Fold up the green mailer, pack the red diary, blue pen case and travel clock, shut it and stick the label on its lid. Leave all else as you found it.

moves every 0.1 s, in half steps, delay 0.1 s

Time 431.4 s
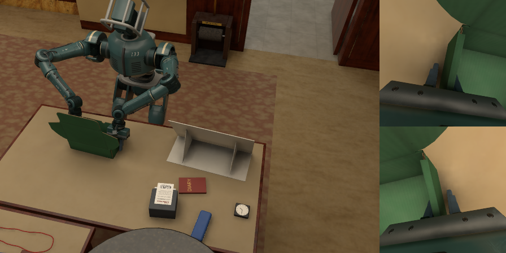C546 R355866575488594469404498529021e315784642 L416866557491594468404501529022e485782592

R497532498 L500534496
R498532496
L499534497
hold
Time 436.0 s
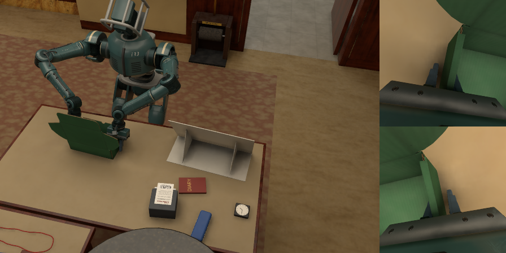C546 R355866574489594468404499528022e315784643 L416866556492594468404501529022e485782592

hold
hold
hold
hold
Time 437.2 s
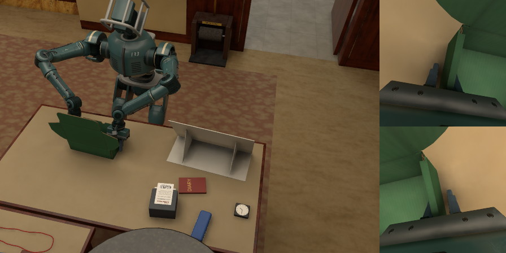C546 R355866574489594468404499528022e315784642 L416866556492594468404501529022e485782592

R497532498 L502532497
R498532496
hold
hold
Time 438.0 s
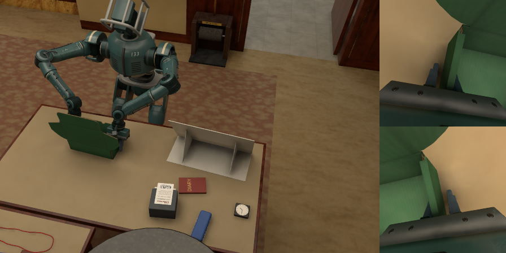C546 R355866574489594468404499528022e315784642 L416866556492594468404501529022e485782591

hold
R499532497 L500532496
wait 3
R500534496 L499532497
hold
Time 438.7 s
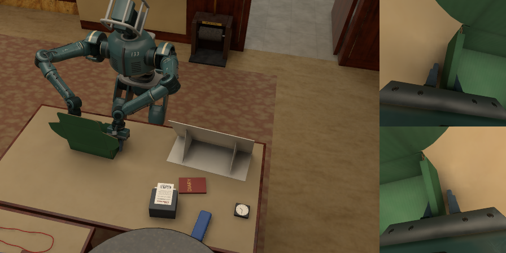C546 R355866574489594468404499528022e315784642 L416866556492594468404501529022e485782591

hold
L498534496
hold
hold
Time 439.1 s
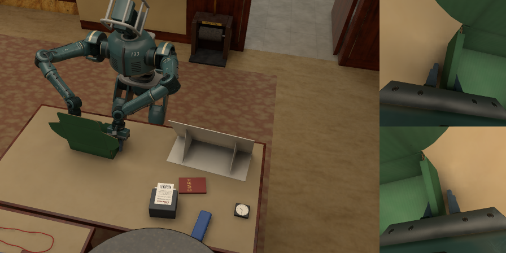C546 R355866574489594468404499528022e315785642 L416866556492594468404501529022e485782591

hold
hold
L499534497
R500536496 L500536496
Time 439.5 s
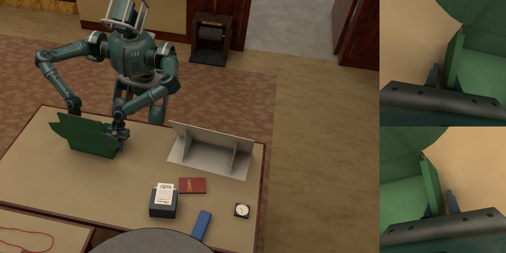C546 R355866574489594468404499528022e315785642 L416866556492594468404501529022e485782591

hold
hold
R500538496 L500538496
hold
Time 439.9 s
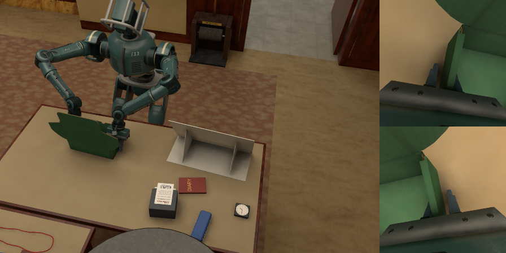C546 R355866574490594468404499528022e315785642 L416866556492594468404501529022e485783591

hold
hold
hold
R499538497499502506503 L500538496495498497503
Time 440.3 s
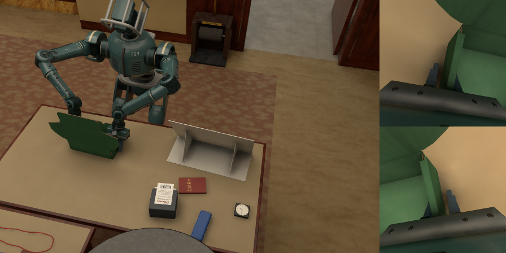C546 R355866574490594468404499528022e315785642 L416866556492594468404501529022e485783591

hold
L502538497
R498538496
hold
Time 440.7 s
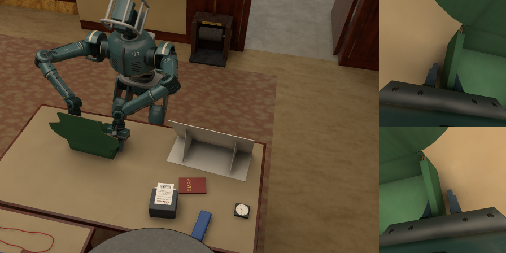C546 R355866574490594469404499528025e315785642 L416866556491594468404501529025e485783591

hold
hold
R499526497 L502526497
R500516496 L502516497
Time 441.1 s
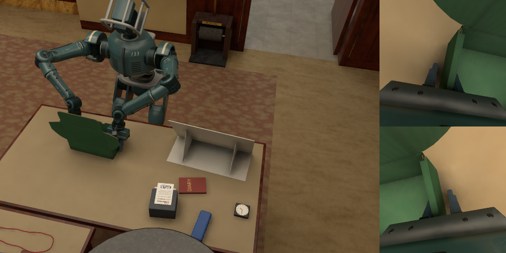C546 R355866574489594469404499528025e315785642 L416866556492594468404501529025e485782591

R502504497 L499504497
R503494495 L498494496
R503494495 L497494498
hold
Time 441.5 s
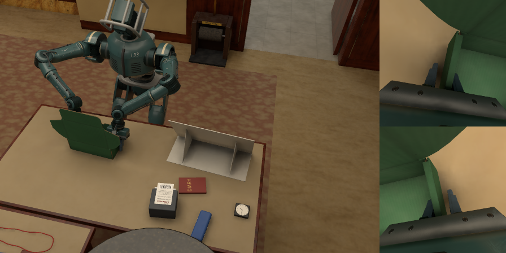C546 R355865574488594469404497529025e315784642 L416865556493594467404503528025e485781592

R500500500499500502500
hold
hold
R507464511498500499506e494474513 L502462513502500501505
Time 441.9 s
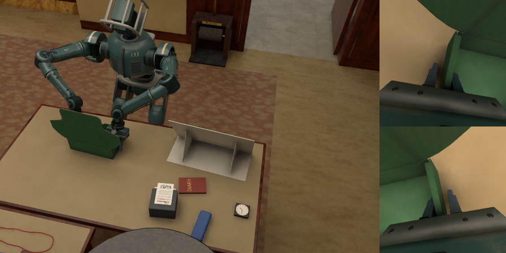C546 R355864574487594468404496529025e316783642 L416865556493594466404503528025e485781592

R514426520499500497510e490456524 L502426524502500504510
R514414523498500496500e487458529 L502414527
R511428521500500496500e489466526 L503428523501498503500
R506454513 L501454514
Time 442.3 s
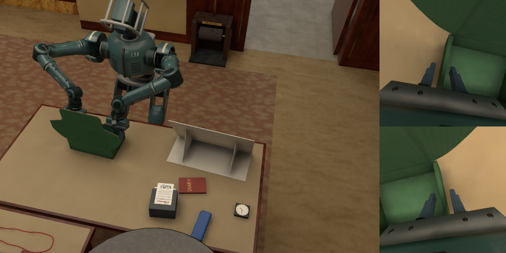C546 R358850578489594467404499529035e314776646 L416850561491594467404501528035e489774594

R503476507 L500476507
R502492501 L501494503
hold
hold
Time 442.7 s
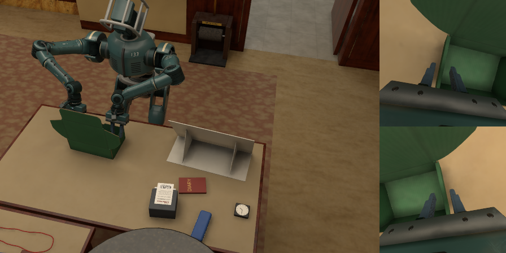C546 R358844580490594468404499529035e313773649 L417845563491594467404500528035e491770596

R502484504500486500506 L501472498502504501515
R505468508500470500513 L503444499504510500530e513476513
R507458511500462500500 L504430500504510498500
R507460511502462501509 L505434499504510498540
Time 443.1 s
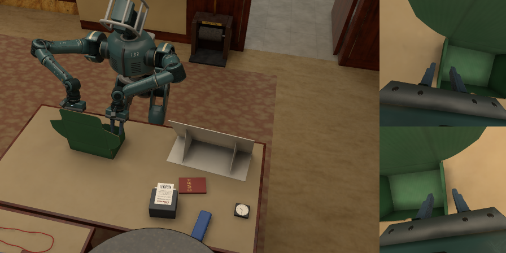C546 R359840581494594466401499514048e312772651 L417837563489595469405500532035e493768597

R505460510502464501500 L504434498505510499540
R505460510503464499506 L505434499505510499540
R504460512503464499500 L505432499504510498540
R505460510502464501506e495488516 L503438499504508498540
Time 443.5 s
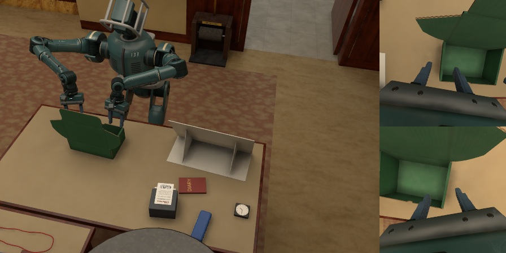C546 R360831583503595468401499486060e309771656 L418822563488596474408499539057e495763600

R505458510500464500500 L501464498501506498533
R505460510500464500506 L500490500500502500500
R504460512502464501500
R506460513502464501506
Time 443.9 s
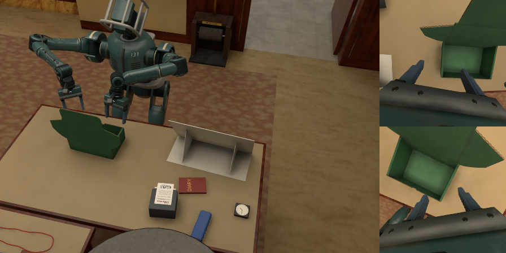C546 R362822586512595470408498460072e307770659 L418815563488596475409500542093e496761601

R506458513502462501500
R505460510502462501506
R505460510502464501500
R504460512502464501507
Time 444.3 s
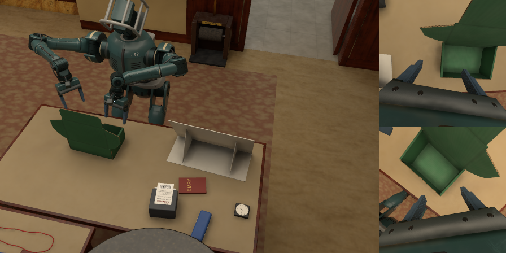C546 R363812589518595476423498436084e307770660 L418815563488596475409500542094e496761601

R506458513502464501500e504490500
R506460513502464501506e507486500
R504460512502464501500
R503460514502464501506
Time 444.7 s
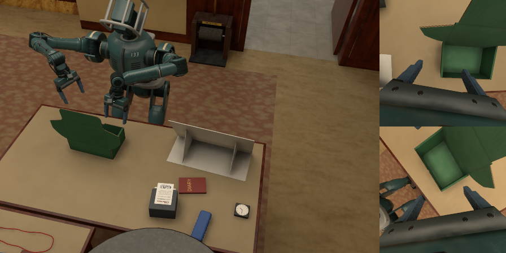C546 R364803592523596483444499417098e308768660 L418815563488596475409500542094e496761601

R503458514502464501500
R504460512502464501506
R504462512500466500500
R503468511500470500500
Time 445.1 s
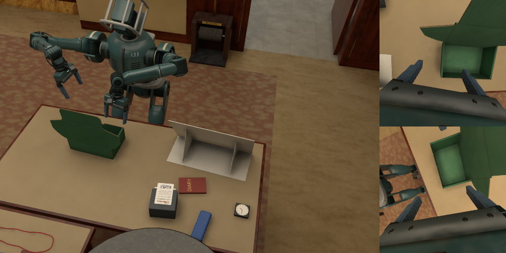C546 R365794595526596491469499405110e310766658 L418815563488596475409500542094e496761601

R502478508502480501500
R501490503502490501500
R500496500
hold
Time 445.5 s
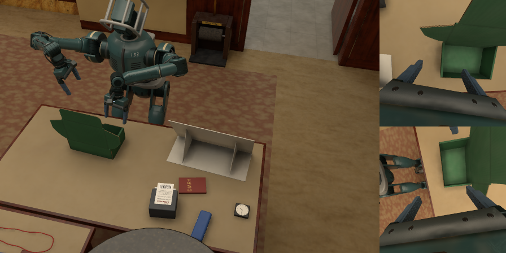C546 R365790596527596495482500402110e311765657 L418815563488596475409500542094e496761601

hold
hold
hold
L500498500
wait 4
B500503501
B501506501
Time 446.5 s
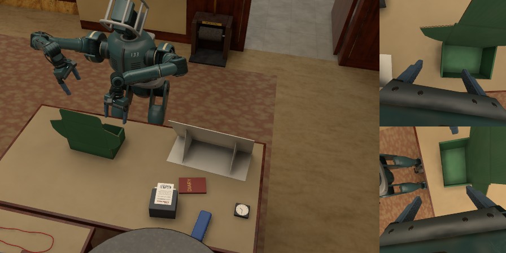C546 R365790596527596495481500402110e311765657 L418815563488596475409500542094e496761601

B503509502
B505511503
B505514503
B506517504
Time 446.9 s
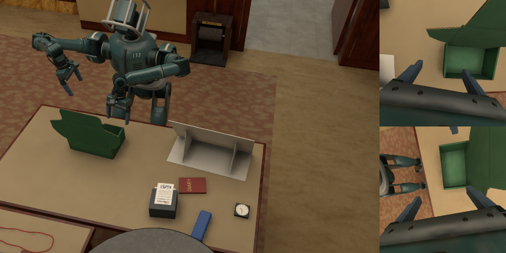C546 R369790594527596495482500402110e315765654 L422815561488596475409500542094e499761599

B507519505
B508522505
B508524505
B509526506
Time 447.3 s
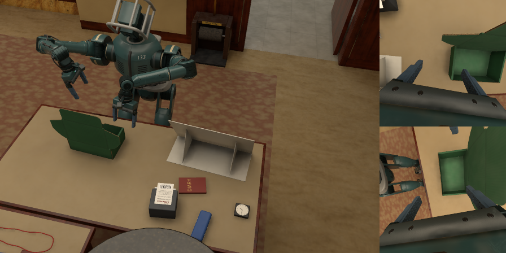C546 R377790588527596495483500401110e322765648 L431815555489596475409500541094e508761595

B510528507
B511531507
B511533508
B511534508
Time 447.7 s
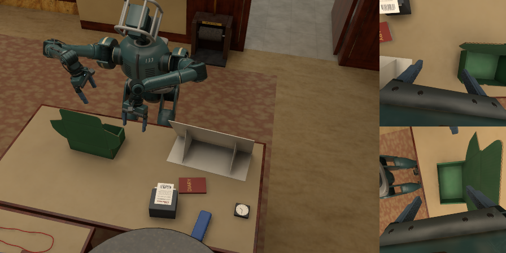C546 R390790580527596496485500401110e334765638 L445815548489596475408500539094e521761590

B512535508
B513536508
B513537509
B513538509
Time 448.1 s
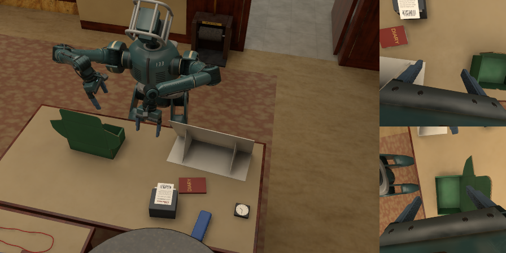C546 R407790570527596496488500401110e349765627 L462815540490596475407500536094e537761583

B514539509
B514539509
B514539510
B513540510
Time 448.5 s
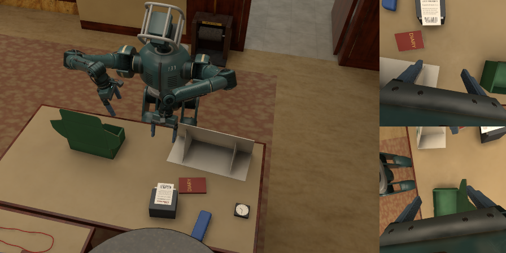C546 R425790559527596497491500400110e366765615 L482815531490596474406500534094e555761576

B513540509
B513539509
L500500500 B514537509
B513536509
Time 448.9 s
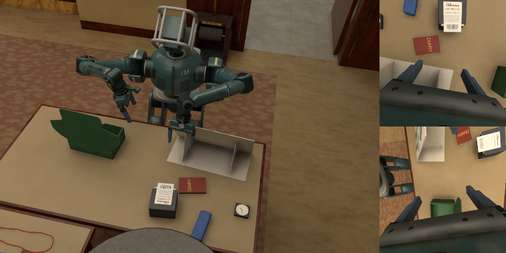C546 R445790549527596498494500400110e384765603 L502815522491596474405499531094e574761570

B513536508
B512535508
B511534508
B511532508
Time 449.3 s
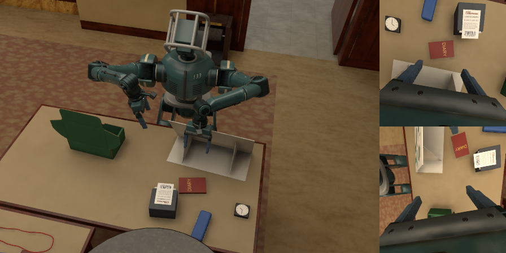C546 R462790540527596499496500400110e400765592 L520815515492596474404499529094e591761564

B511530507
B510527506
B509525506
B508523506
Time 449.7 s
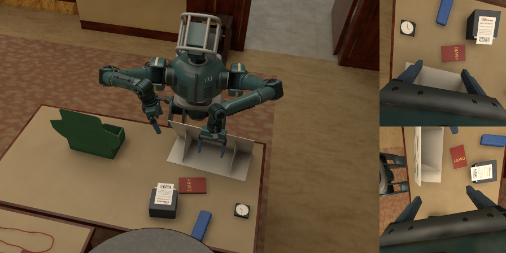C546 R477790533527596499498500400110e414765584 L536815509492596474404499526094e605761560

B507521505
B506519504
B506516503
B505513503
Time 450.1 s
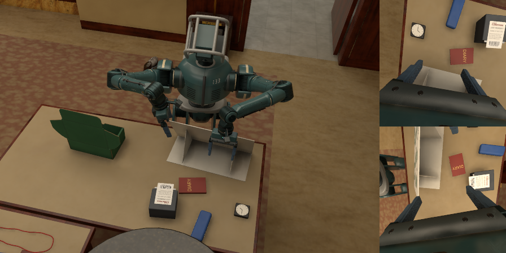C546 R488790528527596500500500400110e424765578 L547815505493596473403499525094e616761557

B504510503
B502507502
B501504501
hold
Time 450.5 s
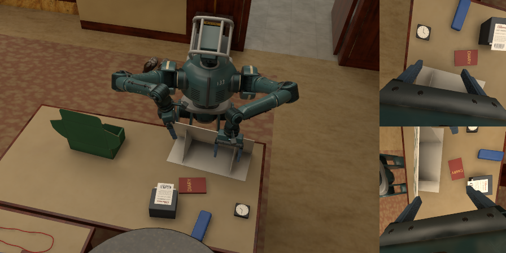C546 R494790526527596500501500400110e429765575 L553815503493596473403499524094e621761556

hold
hold
R511542486 L522514469
R522584469 L541528436
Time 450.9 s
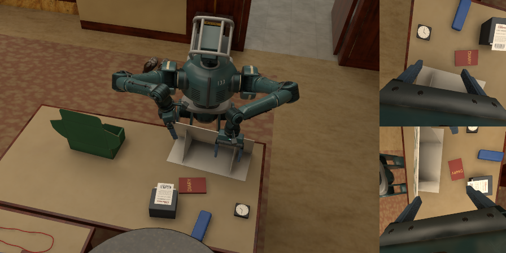C546 R494790526527596500501500400110e430765575 L553815503493596473403500524094e621761556

R527602460e511536471 L551538421
R526600462e512532472 L549536424
R524598465e515534472 L548534429
R525598464e519538469 L544538431498500499500
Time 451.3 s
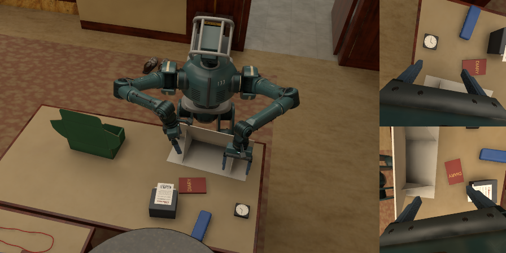C546 R499810518527596500501500400110e431772569 L563822488493596474403499524094e622768552

R526598462e520542470 L537554443
R526596462e526542469 L529564457
R525598464500498500500e527544472 L520578470
R525596464e532546470 L513586480
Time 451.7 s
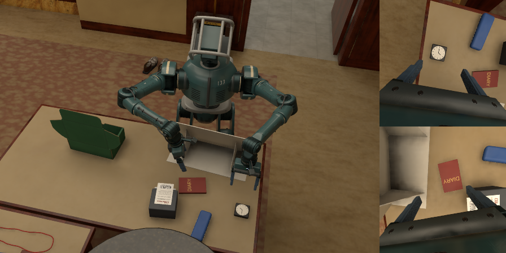C546 R505831510527596500501500400110e437781562 L571833476493596474403500524094e621776549

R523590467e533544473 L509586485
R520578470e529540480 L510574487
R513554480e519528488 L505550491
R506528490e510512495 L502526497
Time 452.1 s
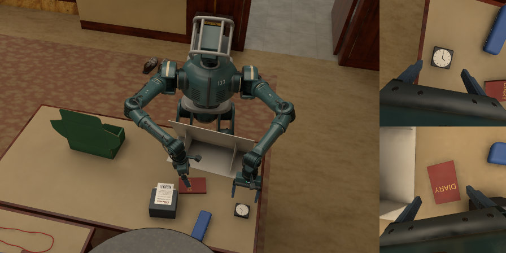C546 R510851502527596501502500400110e444791556 L574851472493596474403500524094e620785546

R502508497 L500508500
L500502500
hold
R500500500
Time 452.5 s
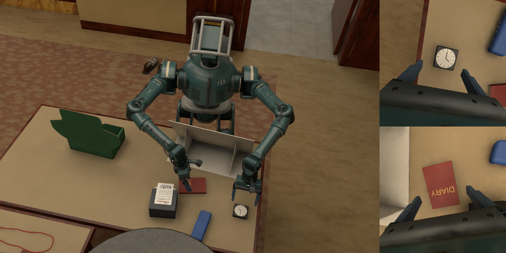C546 R511855501527596501502500400110e445792555 L574855471493596473403500524094e620787546

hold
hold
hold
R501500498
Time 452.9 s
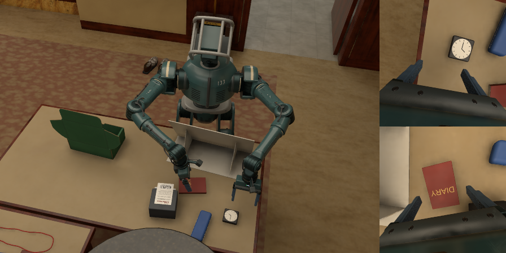C546 R511855501527596500502500400110e445792555 L574855471493596473403500524094e620787546

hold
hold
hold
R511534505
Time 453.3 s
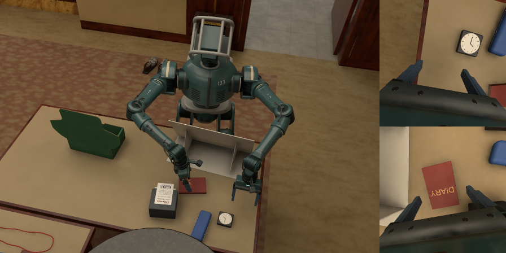C546 R511855501527596501502500400110e446792555 L574855471493596473403500524094e620787546

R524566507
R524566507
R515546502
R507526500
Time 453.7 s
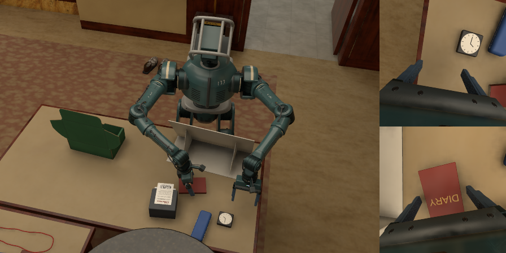C546 R515866502527596501502500400110e448798554 L574855471493596473403500524094e620787546

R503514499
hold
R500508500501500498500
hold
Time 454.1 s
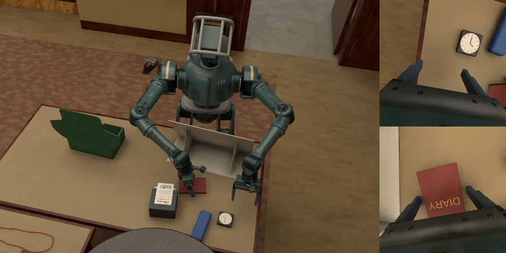C546 R515868502527596500501499400109e449800554 L574855471493596473403500524094e620787546

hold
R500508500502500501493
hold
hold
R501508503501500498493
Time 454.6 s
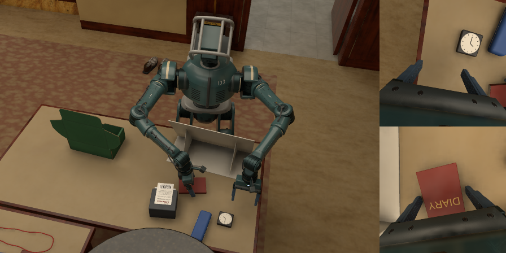C546 R515868501528596500501499400103e449800554 L574855471493596473403500524094e620787546

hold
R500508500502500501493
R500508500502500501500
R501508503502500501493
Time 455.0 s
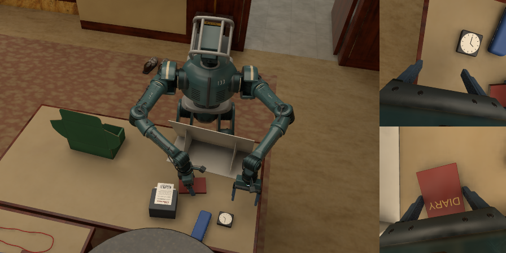C546 R515868501528596500501499400090e449800554 L574855471493596473403500524094e620787546

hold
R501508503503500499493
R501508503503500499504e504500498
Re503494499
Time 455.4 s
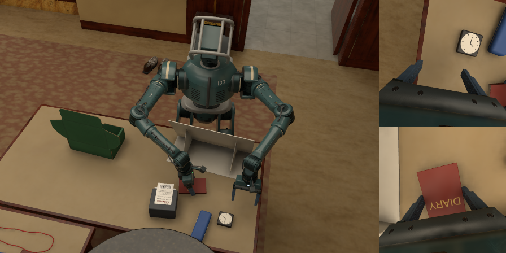C546 R515868501528596500501499400089e449800554 L574855471493596473403500524094e620787546

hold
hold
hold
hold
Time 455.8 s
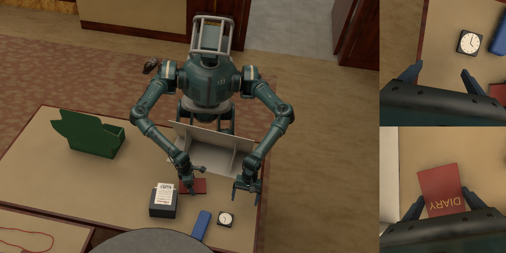C546 R515868501528596500501499400089e449799553 L574855471493596473403500524094e620786546

hold
R478470513503502499500 L500476500
R457432525503504499500 L500452500
R448406527498506499500 L500438500
R450406528500506500500 L500444500
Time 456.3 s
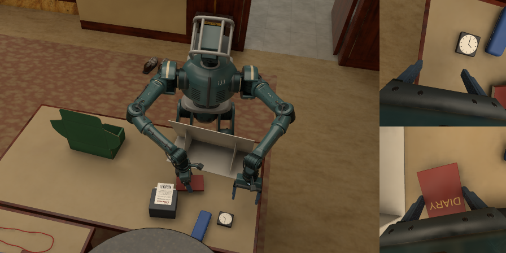C546 R511861504528596500499500400089e444795556 L574850471493596473403500524094e620784546

R446416530e447456540 L501468498
R441426534502504501500e447462545
R439438542500506500500e443472552
R436448547500506500500e442480556 L500500500
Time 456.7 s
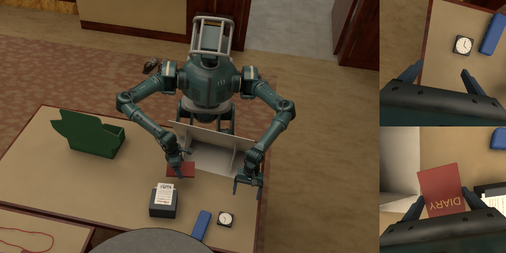C546 R499843511528596499496500400089e431786565 L574842471493596473403500524094e620781547

R432464554502506501500e440490564
R427478558503506499500e437502572
R424488563501504498500e440506578
R421496569500504500500
